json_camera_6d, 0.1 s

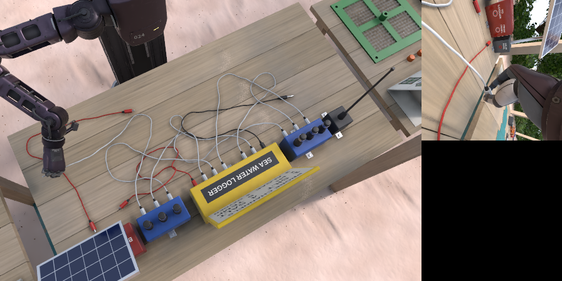R -520 103 1147, -60 49 64, 44 86 -26, 2, tips 13 30 104, 13 51 106, 5 38 53, -8 34 48, -18 34 43. Base. Camera 1231, 6 -31 -95
{"arm": {"position": [-0.520, 0.103, 1.147], "rotation": [0.675, -0.124, 0.728, 0.436, 0.863, -0.257], "gripper": 0.002, "thumb": [0.013, 0.030, 0.104], "index": [0.013, 0.051, 0.106], "middle": [0.005, 0.038, 0.053], "ring": [-0.008, 0.034, 0.048], "little": [-0.018, 0.034, 0.043]}, "base": [0.000, 0.000, 0.000]}

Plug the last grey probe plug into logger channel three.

{"arm": {"position": [-0.521, 0.103, 1.148], "rotation": [0.675, -0.124, 0.728, 0.436, 0.862, -0.257], "gripper": 0.000, "thumb": [0.014, 0.041, 0.100], "index": [0.015, 0.040, 0.102], "middle": [0.005, 0.038, 0.052], "ring": [-0.008, 0.034, 0.048], "little": [-0.018, 0.034, 0.043]}, "base": [0.001, 0.003, 0.000]}
